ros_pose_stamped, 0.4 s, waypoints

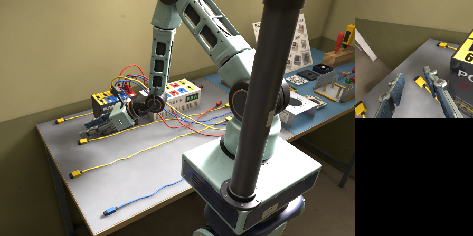R 519 266 72, 55 67 -50, 77 -63 -1, 45. Base. Camera -370 523 717, 67 -49 -55, -56 -82 4
pose: {position: {x: 0.5192, y: 0.2659, z: 0.0717}, orientation: {x: -0.783, y: -0.369, z: -0.451, w: 0.216}}
gripper: {position: 0.0455}
base: {forward: 0.0000, left: 0.0000, turn_left: 0.000}

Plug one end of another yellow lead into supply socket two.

pose: {position: {x: 0.5298, y: 0.2700, z: 0.0416}, orientation: {x: -0.784, y: -0.369, z: -0.450, w: 0.215}}
base: {forward: 0.0001, left: 0.0000, turn_left: 0.000}
